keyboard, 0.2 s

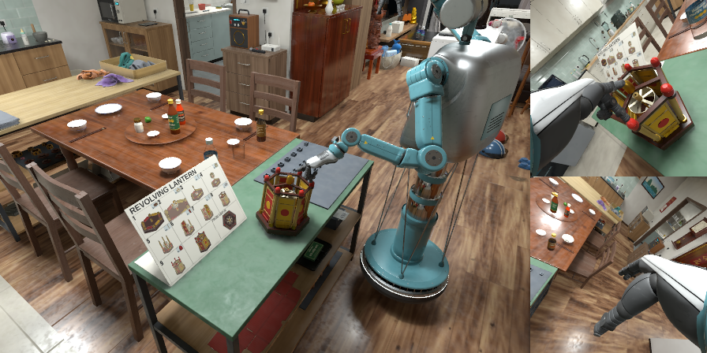R 588 236 1748, 0 100 0, -62 0 78, 96, tips 15 -12 123, 21 106 124, 4 106 125. L 170 724 1050, -19 98 -6, 92 20 35, 0, tips 55 -86 90, 22 -40 122, 6 -43 74. Base. Camera 927, 0 55 83, 100 0 0

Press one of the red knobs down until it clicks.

L> thumb 2 -2 1 index 0 -3 1
